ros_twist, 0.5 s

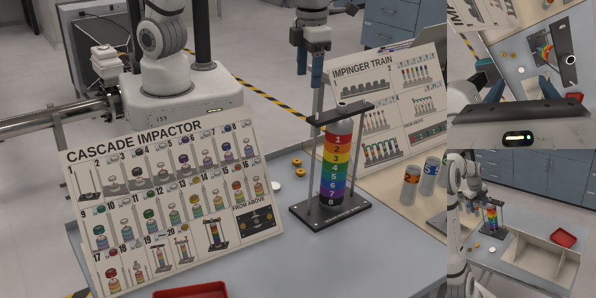R 441 267 308, 0 1 -100, 100 -8 0, 73. Base. Camera 1304 -193 683, -83 24 -51, 30 95 -3

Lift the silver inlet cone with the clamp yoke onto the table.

twist: {linear: {x: 0.192, y: 0.041, z: 0.009}, angular: {x: 0.00, y: 0.00, z: 0.51}}
gripper: {position: 0.073}
cmd_vel: {linear: {x: 0.000, y: 0.000}, angular: {z: 0.000}}
